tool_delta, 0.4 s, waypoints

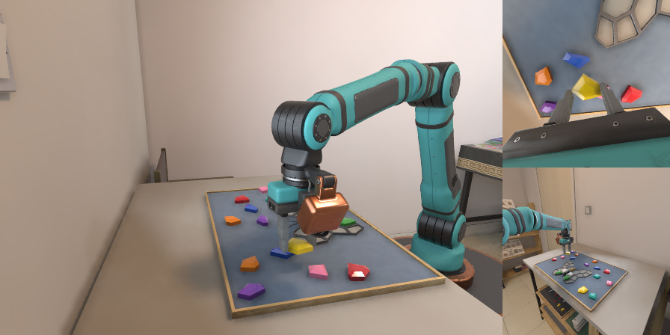R 90 289 527, 1 100 0, 95 -1 32, 49. Camera 355, 0 26 97, 100 0 0

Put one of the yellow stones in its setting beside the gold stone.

R588552500501500613490
